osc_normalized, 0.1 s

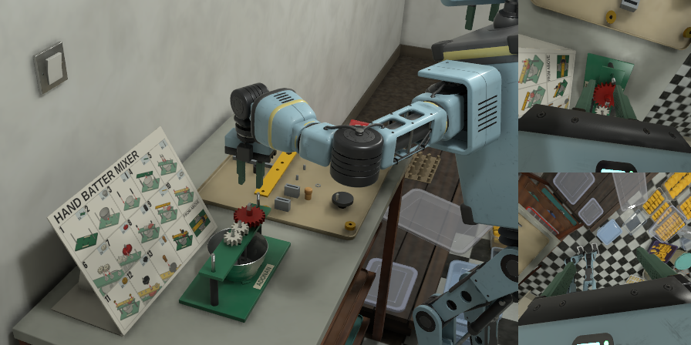R 382 -347 346, 0 0 -100, 0 -100 0, 110. L 328 596 184, 0 1 -100, -88 -47 0, 34. Base. Camera -730 1453 1067, 65 -54 -53, -64 -77 1

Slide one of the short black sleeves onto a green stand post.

[0.000, 0.000, 0.000, 0.000, 0.000, 0.000, -1.00, 0.118, -0.108, -0.056, 0.002, -0.002, -0.013, 0.38, 0.000, 0.000, 0.000]
